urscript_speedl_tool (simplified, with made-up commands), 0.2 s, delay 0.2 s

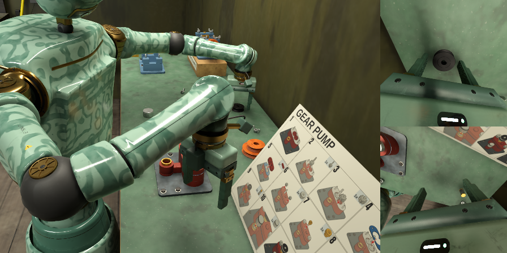R 49 455 526, 0 100 0, 69 0 -72, 90. L 221 589 1201, -1 100 0, -99 -1 11, 72. Base. Camera 607, 2 50 87, 100 -4 0

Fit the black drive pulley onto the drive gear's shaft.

right: speedl(in_tool([0.000, 0.000, 0.000, 0.00, 0.00, 0.00]), a=5)
right: rq_move(45)
left: speedl(in_tool([0.000, -0.003, -0.001, 0.00, 0.00, 0.00]), a=5)
left: rq_move(181)
set_base([0.000, 0.000, 0.00])
